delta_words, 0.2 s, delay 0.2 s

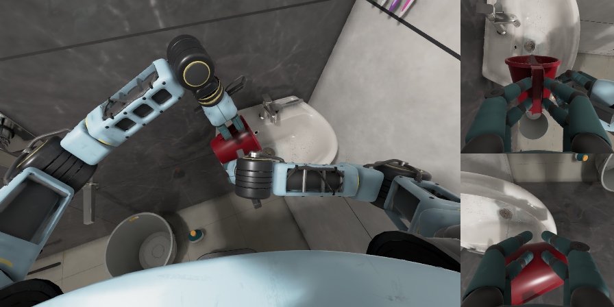R 33 513 259, -4 85 52, -95 13 -29, 13, tips 19 -15 131, 19 14 131, -19 14 131, -19 -15 131. L 5 413 324, 33 94 11, 41 -3 -91, 11, tips 19 14 131, 19 -13 130, -19 -13 130, -19 13 131. Base. Camera 1504, 0 86 51, 100 0 0

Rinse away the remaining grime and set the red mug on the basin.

R left 7 up 4 near 2 tipaway 0 open 1t500500500i500500500m500501500r500500500 L left 22 up 2 near 11 tipaway 3 tipright 9 close 11t500473485i501539472m500539471r501462473 B500500500
